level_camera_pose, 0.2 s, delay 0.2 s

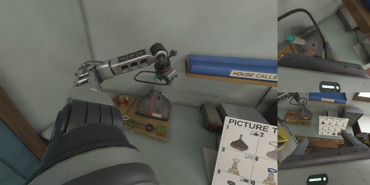R 229 -43 -185, 27 55 79, 95 -26 -14, 110. L 167 249 522, 43 81 40, 50 16 -85, 8. Base. Head 66 31. Camera 547, 0 51 86, 100 0 0
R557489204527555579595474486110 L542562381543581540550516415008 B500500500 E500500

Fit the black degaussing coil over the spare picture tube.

L536579381543581541550517415000
